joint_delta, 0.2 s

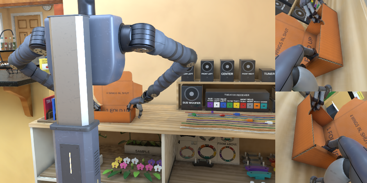R joints 72 32 -117 82 23 1 37, 559 -52 42, 30 17 -94, 27 93 25, 50, tips 15 16 124, 23 78 126, 6 83 126, -10 40 65, -21 39 59. L joints 62 57 -107 97 -28 -4 70, 519 210 41, 42 -3 -91, -39 90 -21, 52, tips 15 -16 124, 24 -81 125, 6 -86 126, -10 -40 65, -22 -40 59. Torso joints 731. Base. Camera -1089 -504 479, 95 25 -17, 25 -97 -3

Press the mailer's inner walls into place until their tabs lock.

R615422331455531580557484t500500500i500499500m498479495r500500500l500500501 L646459341463550578512484t500500500i500503500m498522495r500500500l501500501 B500500500
